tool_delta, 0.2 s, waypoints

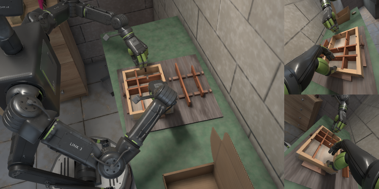R -41 907 694, -8 99 13, -16 -15 98, 26, tips 15 26 124, 24 68 125, 6 68 125, -10 40 66, -21 39 59. L -110 920 917, 9 98 -19, -65 21 73, 26, tips 15 -26 125, 24 -67 125, 6 -68 125, -10 -40 66, -22 -40 59. Base. Camera 1021, -8 78 62, 99 10 0

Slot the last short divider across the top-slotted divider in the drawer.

R537475479500501499499t500500500i500500500m500500500r500500500l500500500 L461469504504493476501t500500500i499499500r500500500l500500500 B500500500
